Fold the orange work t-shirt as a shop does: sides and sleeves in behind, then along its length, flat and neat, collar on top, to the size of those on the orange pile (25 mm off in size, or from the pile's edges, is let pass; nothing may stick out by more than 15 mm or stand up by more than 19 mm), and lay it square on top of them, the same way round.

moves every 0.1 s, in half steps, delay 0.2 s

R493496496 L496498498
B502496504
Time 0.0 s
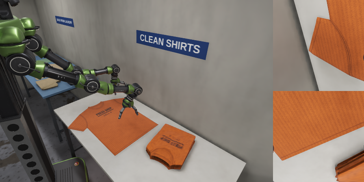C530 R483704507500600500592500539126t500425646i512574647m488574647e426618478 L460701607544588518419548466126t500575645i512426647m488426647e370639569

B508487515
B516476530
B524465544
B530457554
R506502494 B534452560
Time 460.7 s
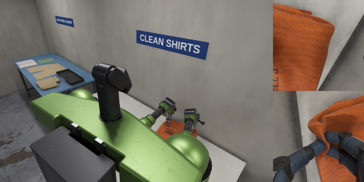C530 R613727494512598514434519428000t500501642i512516646m488516645e562673392 L572722521509599511546486587126t500575645i512426647m488427647e497676438

L428480517483494487500
L421484517483492487500
L419494513483492487500
L424504510484492489500
L424518507482492490500
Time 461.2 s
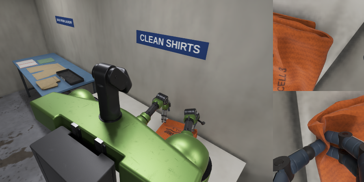C530 R613727494512598514434519428000t500501642i512516646m488516645e562673392 L560718524517599501541492591126t500575645i512426647m488426647e489680441

L429528507482494490500
L432540505482494490500
L438548503483494492500
L450552499484492493500
L462552496484492493500
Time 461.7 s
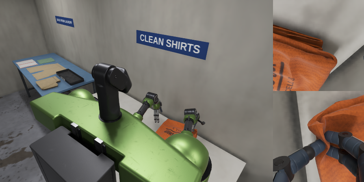C530 R613727494512598514434519428000t500501642i512516646m488516645e562673392 L546722526524596490536500593126t500575645i512426647m488426647e480685443

L474546495487494494500
L483542496490496495500
L491532496
L493522497496498498500
L497512495
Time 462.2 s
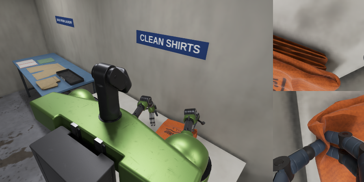C530 R613726494513598514434519428000t500501642i512516646m488516645e562673392 L540733526529594482532508594126t500575645i512426647m488426647e476686443

L498504497
hold
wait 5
L502498496
hold
hold
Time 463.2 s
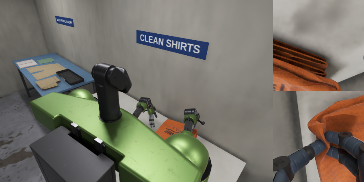C530 R613727494513598514434519428000t500501642i512516646m488516645e562673392 L539735526530594481532509594126t500575645i512426647m488426647e475687443

hold
hold
Lt500504498i500495498m500495498
Lt500514492i500486492m500485492
Lt500522485i500477486m500477486
Lt500523484i500477484m500477484
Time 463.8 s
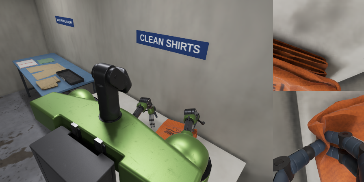C530 R613726494513598514434519428000t500501642i512516646m488516645e562673392 L539735526530594481532509594126t500580643i512421644m488421645e476687443

Lt500515488i500484488m500484488
hold
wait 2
L495496492
L488496484
L478496472500498500500
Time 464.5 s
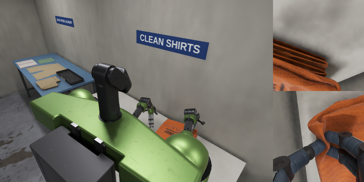C530 R613726494513598514434519428000t500501642i512516646m488516645e562673392 L539735526530594481532509594126t500600629i512401631m488399630e476687443

L467496459500496500500
L459498446500494500500
L451498436500494500500
L448498431500494500500
L447498430500494500500
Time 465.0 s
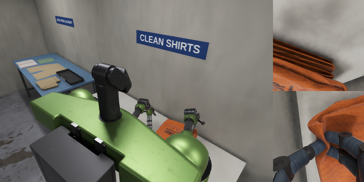C530 R613727494512598514434519428000t500501642i512516646m488516645e562673392 L534735519530594482530509595126t500600629i512401631m488399630e470695435

L447498430
L445496431500494500500
L444498429498494501500
L445498431498494501500
L450498435
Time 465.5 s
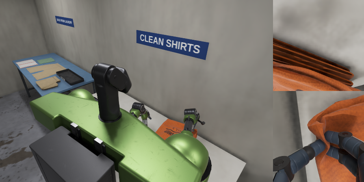C530 R613727494512598514434519428000t500501642i512516646m488516645e562673392 L523734505531594484526508596126t500600629i512401631m488399630e462705421

L456498440498496501500
L467498455
L477498467
L487498482500498500500
hold
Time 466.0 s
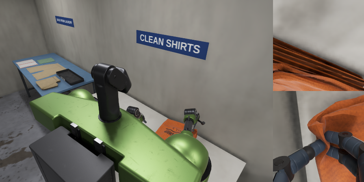C530 R613726494512598514434519428000t500501642i512516646m488516645e562673392 L514734494531594484522509597126t500600629i512401631m488399630e457710411

hold
hold
R500498500t500518488i500482493m500484494
R501500502t500500501i500498501m500500502
R504500502t500462510i500529506m500532507
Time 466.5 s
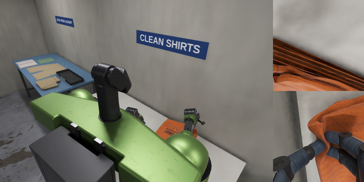C530 R613727494512598514434519428000t500501642i512516646m488516645e562673392 L512734493532594484522509597126t500600629i512401631m488399630e456710410

R505502504t500429504i500552502m500553502
R505500504t500437502
R505498504t500457494i500533495m500532495
R503496501t500482495i500516496m500515496
R501490497
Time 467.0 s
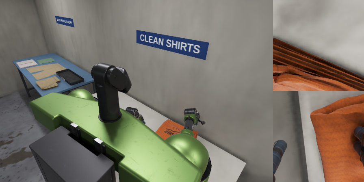C530 R614727495512598514434519428117t500433649i512566649m488567649e563670394 L512734493532594484522509597126t500600629i512401631m488399630e456710410

R502478496501500502500
R503466493502502503500i500501499
R506460491503502508500
R509460485502504511500
R519466469503504512500
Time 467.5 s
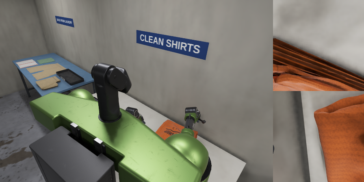C530 R614723495511598515433518428126t500425646i512573647m488574647e563670394 L512734493532594484522509597126t500600629i512401631m488399630e456710410

R527470453504504514500
R535478438504506518500
R538480429506506520500
R538488425504506521500
R536494426503506520500
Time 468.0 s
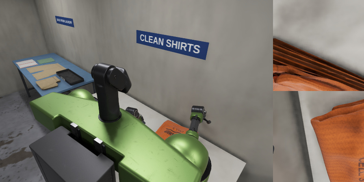C530 R620717487501599517429513431126t500425646i512574646m488574647e568676388 L512734493532594484522509597126t500600629i512401631m488399630e456710410

R531504429503506520500
R528514431503506520500
R525526430501506521500
R523536431501506521500
R519546436500506519500
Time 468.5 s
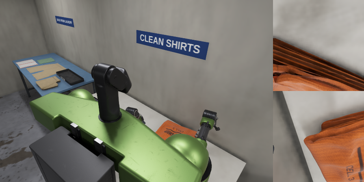C530 R626719472488597520425504434126t500425646i512574646m488574647e572683379 L512734493532594484522509597126t500600629i512401631m488399630e456710410

R516550443500506519500
R513550452502506518500
R509548461502506515500
R504544472501506513500
R502540480501504509500
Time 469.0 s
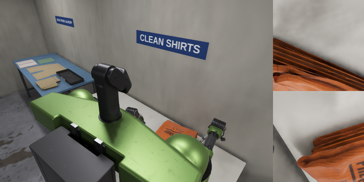C530 R629728462477595521422495438126t500425646i512574646m488574647e575687372 L512734492531594484522509597126t500600629i512401631m488399630e456710410

R501528487
R499520491500502504500
hold
hold
hold
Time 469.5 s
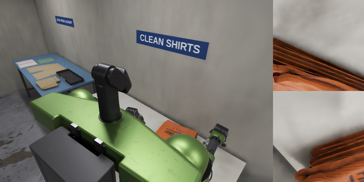C530 R629735459472594522421491439126t500425646i512574646m488574647e575689370 L512734492531594484522509597126t500600629i512401631m488399630e456710410

hold
Lt500501499i500498499m500500501
Lt500495504i500505504m500506505
Lt500485511i500515511m500517512
Lt500478515i500523515m500524515
Lt500480513i500521512m500521512
hold
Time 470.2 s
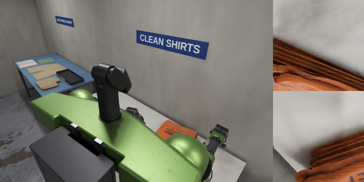C530 R629735459472594522421491440126t500425646i512574646m488574647e575689370 L512734492531594484522509597126t500592635i512409637m488409637e456710410

hold
hold
hold
R499496498 L499494498
R499484498e501482502 L499484498e502484503
R499466498e501464502 L499466498e502466503
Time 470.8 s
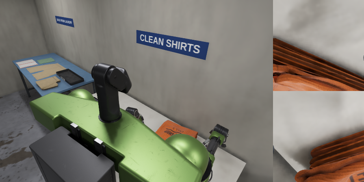C530 R629735459472594522421491440126t500425646i512574646m488574647e575689370 L512734492531594484522509597126t500575646i512426646m488425646e456710410

R499446498e502448503 L499448498e502450503
R498432497e502442503 L498432497e503444505
R498434497e502442503 L498434497e503442505
R499438498e502442503 L499436498e503442505
R499442498e502442503 L499442498e503444505
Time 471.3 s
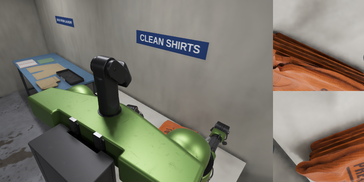C530 R629726459472594522421491440126t500425646i512574646m488574647e575680370 L512726492532594484522509597126t500575646i512426646m488425646e456702411

R499446498e502442503 L499446498e502444503
R499444498e502442503 L499446498e502444503
R499444498e502442503 L499446498e502444503
R499452498e501444502 L499452498e501446502
R499468498e501454502 L499468498e500456500
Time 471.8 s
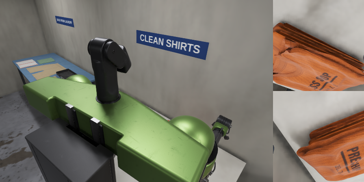C530 R629715459472594522421491440126t500425646i512574646m488574647e575669370 L512714492531594484522509597126t500575646i512426646m488425646e456691411

hold
hold
hold
R499496498
hold
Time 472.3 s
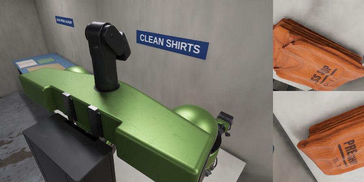C530 R629710459472594522421491440126t500425646i512574646m488574647e575664370 L512710492531594484522509597126t500575646i512426646m488425646e456685410

hold
R497498495t500506500i500494500m500494500 Lt500494500i500507501m500507501
R494498494501498497500t500512500i500488500m500488500 L500498496503502501500t500488500i500513501m500513501
R489498490501498494500i500488500m500489500 L499498494i500512500m500512500
R485498488501498494500t500510499i500489499m500489499 L499498491506502501500t500490499i500510499m500510499
R481498481502498492500t500510500i500489500m500489500 L498498489508504502500t500490499i500510499m500510499
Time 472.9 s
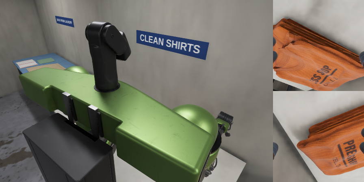C530 R629710458473594522421492439111t500436646i512563647m488563647e574665369 L512709492531594485522508597110t500565646i512437647m488437647e456686410

R476496477504496491500t500511500i500488500m500489500 L499498487510504501500t500489500i500511500m500511500
R470498471504494488500t500511500i500487500m500488500 L499500484513506501500t500488500i500512500m500512500
R465498467505494485500t500510500i500488500m500488500 L499500479515506502500t500488500i500513500m500512500
R461500463506494482500t500510500i500488500m500488500 L500500477518508503500t500488500i500512500m500512500
R456500459504494481500t500511500i500488500m500488500 L500500474520508502500t500488500i500512500m500512500
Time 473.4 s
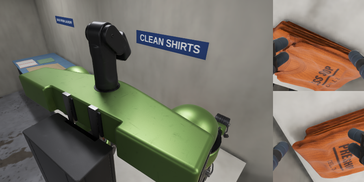C530 R624710454479595524423499437078t500451646i512545646m488546647e568672363 L512709490530595491525501597078t500549646i512454647m488453647e454687406

R452500457506492480500t500511500i500488500m500488500 L502502473521508503500t500488500i500512500m500512500
R449500456506492480500t500511500i500488500m500488500 L501504471523508502500t500488500i500512500m500512500
R451502455506492480500t500512500i500494500m500489500 L503504470523508502500t500488500i500511500m500511500
R451502455509492480500t500506500i500495500m500495500 L503504470522508501500t500493499i500505499m500506499
R451504455509492480500t500506500i500496500m500496500 L506504468522510501500t500497500i500502500m500503500
